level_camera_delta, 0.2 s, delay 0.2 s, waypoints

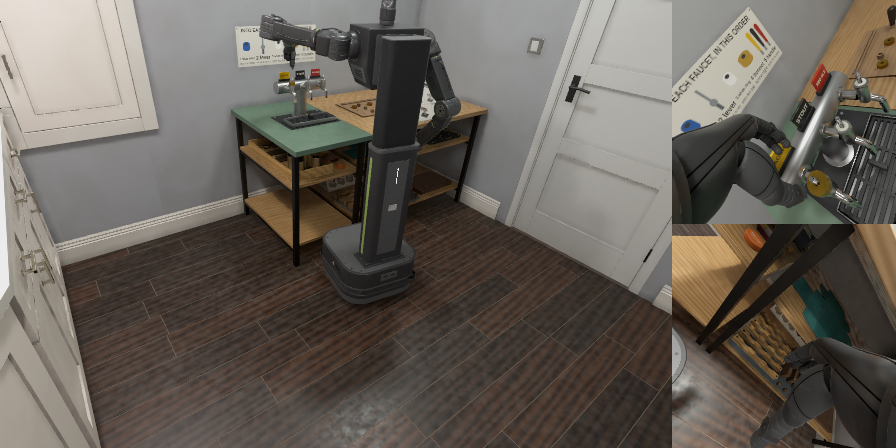R 441 913 2029, 20 98 2, -55 10 83, 81, tips 13 -10 103, 18 89 104, 3 90 105, -11 90 102, -24 88 86. L -213 440 2219, 1 100 1, 12 0 -99, 47, tips 12 -9 105, 20 -69 106, 5 -69 105, -8 -34 56, -18 -33 50. Base. Camera 1515, 3 55 84, 100 -5 0

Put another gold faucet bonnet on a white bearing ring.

R502502502501501501500t500500500i500500500m500500500r500500500l500500500 L504500502500501501500t500500500i500500500m500500500r500500500l501500499 B497424448
